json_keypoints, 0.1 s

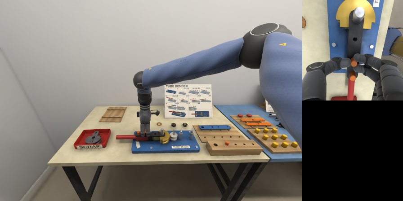R 668 200 80, -6 -2 -100, -96 -28 6, 5, tips 0 -15 159, 15 12 159, -15 13 160. Base. Camera 146 23 585, 86 23 -45, 26 -97 0
{"arm": {"points": [674.9, 202.1, 199.7, 680.0, 203.7, 79.2, 656.3, 196.8, 80.6], "thumb": [0.0, -15.1, 158.7], "index": [15.2, 11.6, 159.4], "middle": [-15.2, 12.7, 160.2]}, "base": [0.0, 0.0, 0.000]}

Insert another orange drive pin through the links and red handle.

{"arm": {"points": [674.7, 201.8, 198.8, 677.6, 202.8, 78.4, 658.4, 197.2, 79.5], "thumb": [0.0, -12.1, 157.3], "index": [15.2, 8.7, 157.9], "middle": [-15.2, 9.3, 158.8]}}
